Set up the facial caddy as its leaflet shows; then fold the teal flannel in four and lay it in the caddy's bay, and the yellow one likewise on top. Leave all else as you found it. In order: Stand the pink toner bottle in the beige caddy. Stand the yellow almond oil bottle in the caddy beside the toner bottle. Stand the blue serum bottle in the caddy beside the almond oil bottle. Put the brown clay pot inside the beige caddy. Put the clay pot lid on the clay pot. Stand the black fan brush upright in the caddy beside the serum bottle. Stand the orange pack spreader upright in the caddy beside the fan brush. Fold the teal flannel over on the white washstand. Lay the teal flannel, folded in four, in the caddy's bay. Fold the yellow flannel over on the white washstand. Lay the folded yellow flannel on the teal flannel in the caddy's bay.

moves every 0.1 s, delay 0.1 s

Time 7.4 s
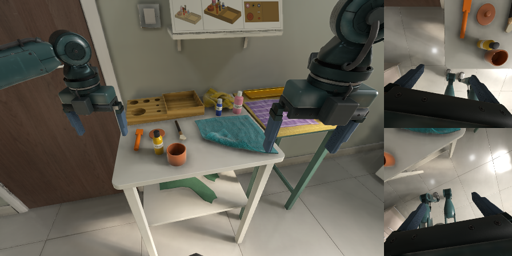C537 R553557314500600500600500499110e619515279 L441573347499600500600501498110e392530291 E501537

hold
R500498500 L500498500
R500492500e500492500 L500492500e500492500
R500484500e500483500 L500483500e500483500
R500477500e500478500 L500477500e500478500
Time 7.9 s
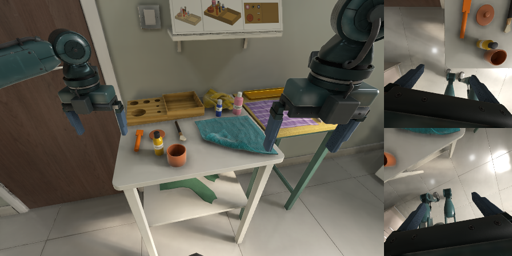C537 R553557314500600500600500499110e619516279 L441573347500600500600501498110e392531291 E501537

R500474500e499477500 L500474500e501477500
R500477500e499479500 L500477500e501479500
R500481500e500482500 L500481500e500482500
R500483500e500482500 L500483500e500483500
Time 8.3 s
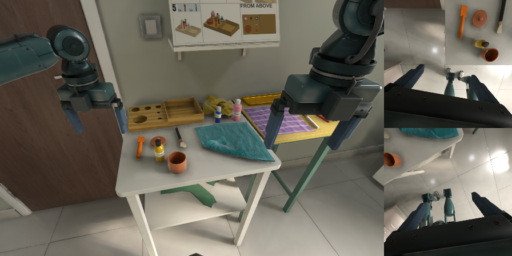C537 R553555314500600500600500499110e619515279 L441571347500600500600501498110e392530292 E501537

R500482500e500482500 L500482500e500482500
R500482500e500482500 L500483500e500482500
R500483500e500482500 L500483500e500482500
R500486500e501483500 L500486500e500483500
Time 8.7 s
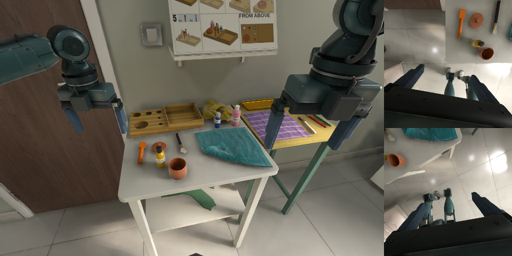C537 R553555314500600500600500499110e619515279 L441571347499600500600501498110e392530292 E501537

R500492500e501488500 L500492500e499488500
hold
hold
hold
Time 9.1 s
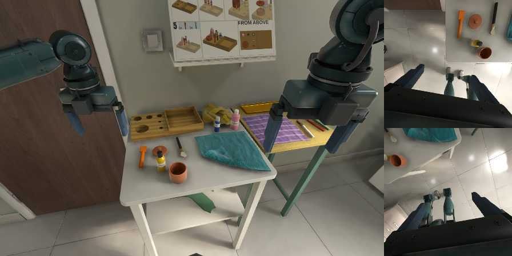C537 R553557314500600500600500499110e619515279 L441573347499600500600501498110e392530291 E501537

hold
hold
B503498502
B510493506
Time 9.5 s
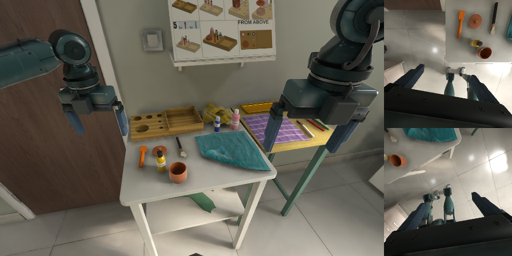C537 R553557314500600500600500499110e619515279 L441573347500600500600500498110e392530291 E501537

B520487510
B529481515
B537476519
B543472523
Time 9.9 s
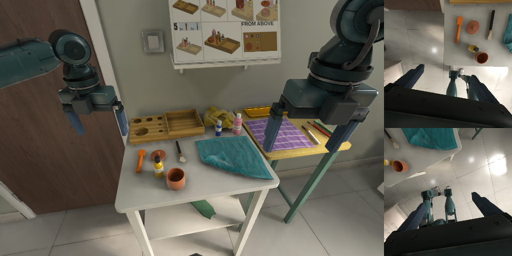C537 R553557314500600500600500499110e618515276 L441573347500600501600500498110e391530290 E501537

B547469525
B550468527
B551468527
B551468526
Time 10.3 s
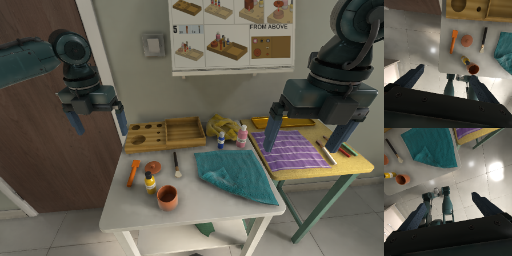C537 R553557314500600500600500499110e618515275 L441573347499600500600501498110e390530290 E501537

B548469525
B543472523
B536477520
B529481516
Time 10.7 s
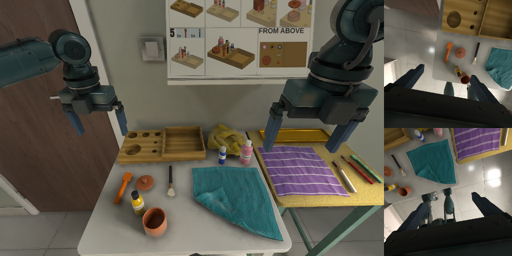C537 R553557314500600499600500499110e618515276 L441573347499600500600501498110e390530290 E501537

B521486511
B512492506
hold
hold
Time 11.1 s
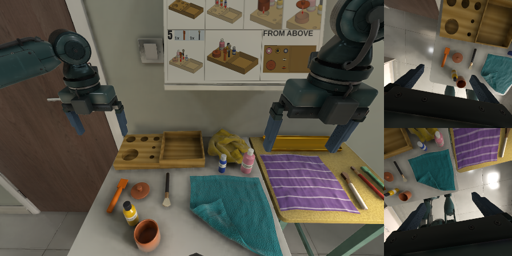C537 R553557314500600499600500499110e619515278 L441573347499600500600501498110e391530291 E501537

hold
hold
hold
hold
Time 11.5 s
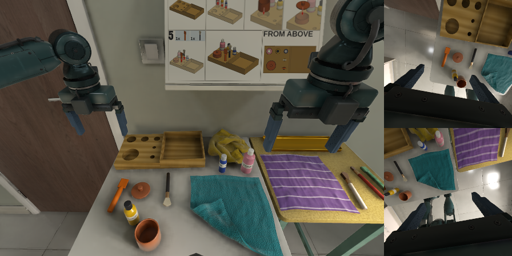C537 R553557314500600500600500499110e619515279 L441573347499600500600501498110e392530291 E501537

hold
E499504
E498518
E496534
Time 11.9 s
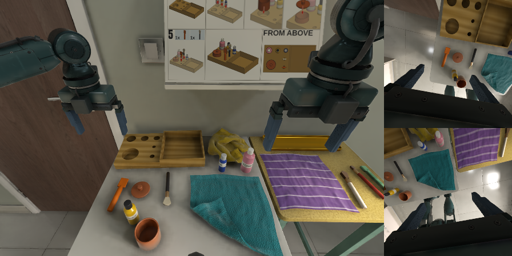C537 R553557314500600500600500499110e619515279 L441573347499600500600501499110e391530291 E501537

E495538
E496527
hold
hold
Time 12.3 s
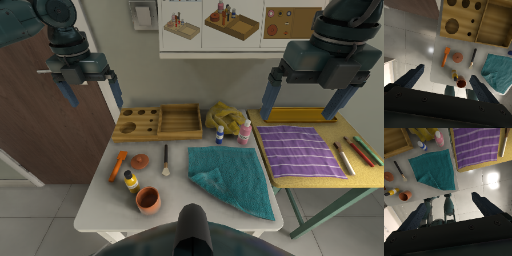C545 R552554317500600500600500501110e618512283 L439570347499600500600501500110e390527291 E500545

hold
hold
hold
hold
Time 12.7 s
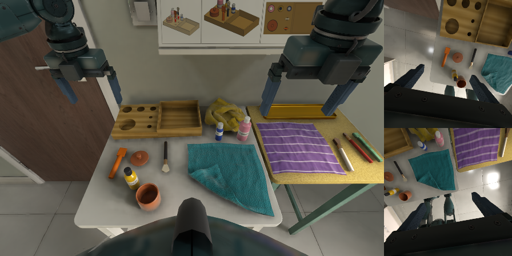C546 R551554317500600500600500501110e618512283 L438570347499600500600501501110e390527291 E500546

R502502500500502500500 L503499500500501500460
R505504499500506501500 L508498501501502499500
R509507499499510502500 L521503503504503498500
R512510498499514502500 L534510504506506497500
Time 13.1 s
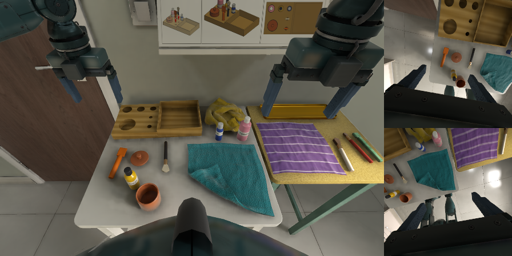C546 R553555317499600499600501495110e619513283 L441570348501600502600499499097e391527291 E500546

R514512498500516502500 L544515505507508495500
R515512498500517502500 L549517505507509494500
R515512498499518502500 L552518506508510495500e519505516
R515512499499518502500 L552517506509510495500
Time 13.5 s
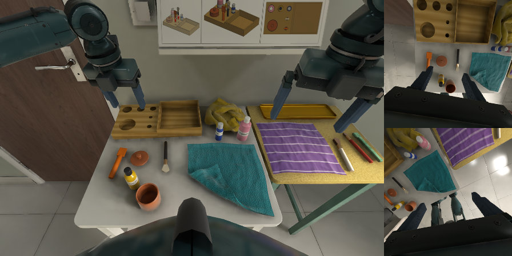C546 R559560316495600499595504470110e624517277 L461577350508599512599493486070e396530297 E500546

R515512498499517502500 L552517506509509495500
R515512498499517502500 L552517506509509495500
R515512498499518502500 L552517506510509495500
R515512498499518503500e509506482 L552517506510509496500
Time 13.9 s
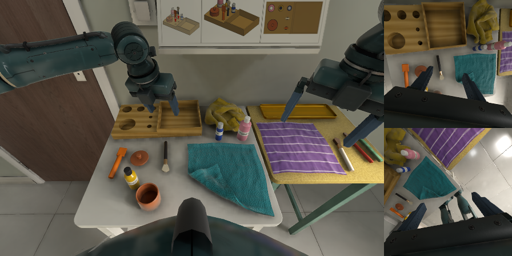C546 R565565315492600499585506448110e629522271 L482583353516596522596490472070e407534304 E500546

R515511498500517503500e509507481 L552517506510509496500
R516511499500517502500 L551517506510509496500
R515512499499517502500 L551517505510509497500e534511511
R515512498499518502500 L552516506511508497500e535511509
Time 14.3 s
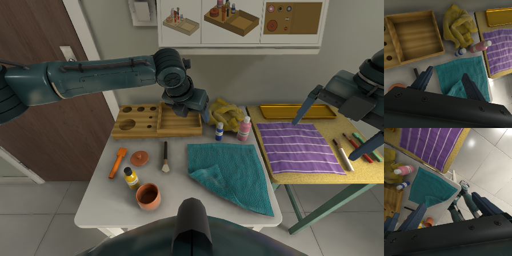C546 R573571315488599501565509425110e633526263 L508592356527590534589490456070e420540311 E500546

R515512498499518502500 L552516506511508497500e536512507
R515512499499517502500 L551517506511508497500e538513505
R516512499499517502500 L550518507511508498500e538514502
R515512498500517502500 L547517508511507498500e539514500
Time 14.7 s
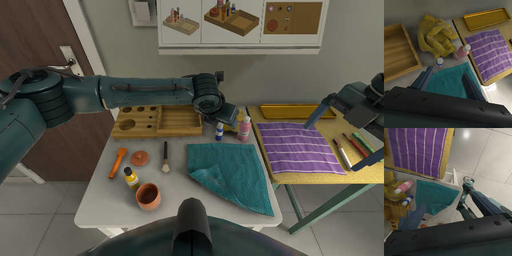C546 R579577314485599503542509410110e636531256 L531600358535582545582495443070e437545314 E500546

R515512498500517502500 L538518510508505498500
R515512499499517502500 L526519511505503499500
R514511499499517502500 L514516511
R513510499499516502500 L506511508
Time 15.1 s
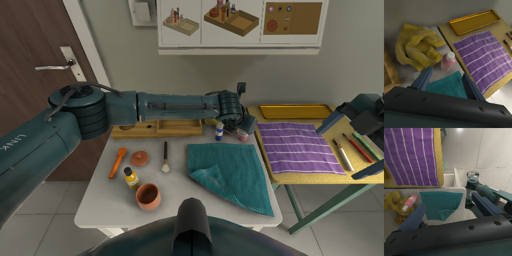C546 R586582314483598506516509402110e637535248 L546608362540577550578500437070e452551314 E500546

R510507499500511501500 L501505504
R506505499500507501500
R503502500
hold
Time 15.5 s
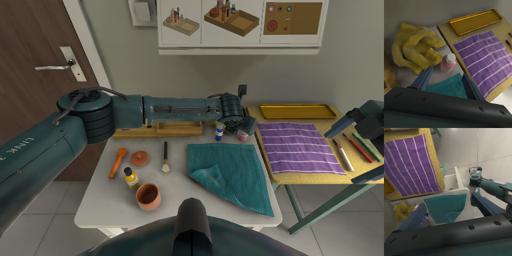C546 R590585313482598508501509400110e638537244 L547610364540577550578500438070e455553313 E500546

R500500500
hold
hold
L503503503
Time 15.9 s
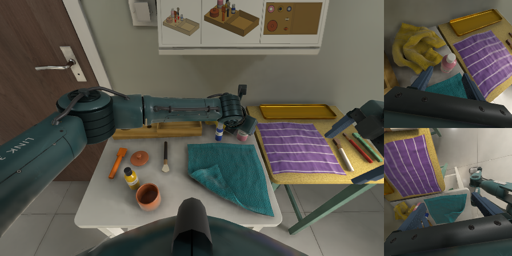C546 R590585313482598508501509400110e638537244 L547610364540577550578500438070e455553313 E500546

L505508507500500500481
L508514511
L510517514
L511518514
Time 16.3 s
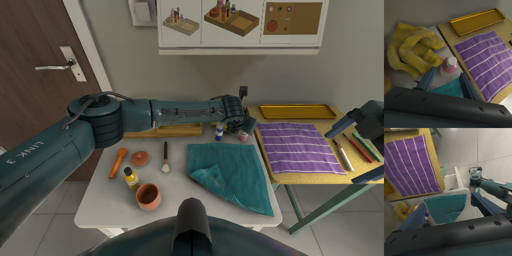C546 R590585313482598508501509400110e638537244 L550614368540577550578500438052e459555312 E500546

L510517512
L508514509
L505510506
L503504503
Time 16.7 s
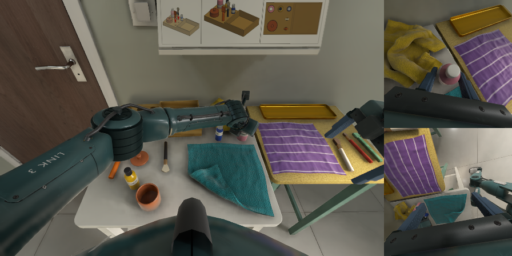C546 R590585313482598508501509400110e638537244 L554621372540577550578500438051e468560308 E500546

L501501501
hold
L499500500500500500484
L500500500
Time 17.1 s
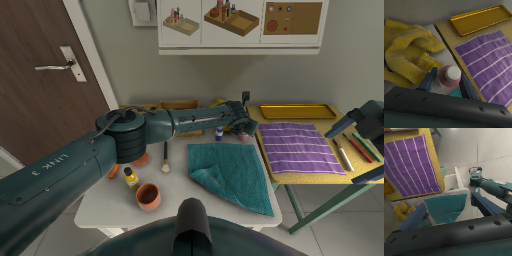C546 R590585313482598508501509400110e638537244 L554622373540577550578500438051e470560307 E500546

hold
hold
hold
hold
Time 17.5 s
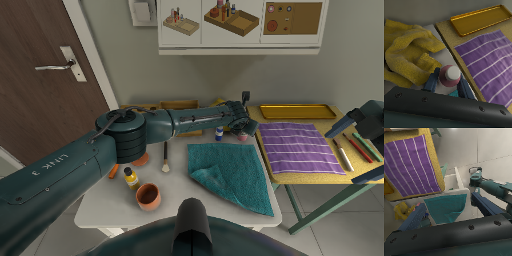C546 R590585313482598508501509400110e638537244 L554622373540577550578500438039e470560308 E500546

L500495500500500500495
L499489499
L494481496500499500500e486486509
L489475490500498500500
